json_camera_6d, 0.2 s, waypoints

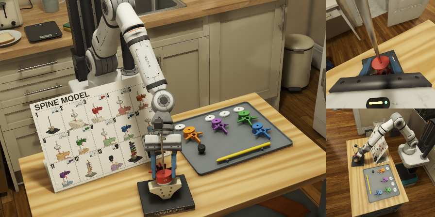R 2 202 1433, 1 98 -18, -100 3 7, 48. Base. Camera 1893, -6 -84 -54
{"arm": {"position": [0.002, 0.202, 1.433], "rotation": [-0.074, -0.180, -0.981, -0.997, 0.027, 0.071], "gripper": 0.048}, "base": [0.000, 0.000, 0.000]}

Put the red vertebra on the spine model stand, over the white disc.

{"arm": {"position": [0.002, 0.203, 1.434], "rotation": [-0.075, -0.178, -0.981, -0.997, 0.027, 0.071], "gripper": 0.062}, "base": [0.000, 0.000, 0.000]}
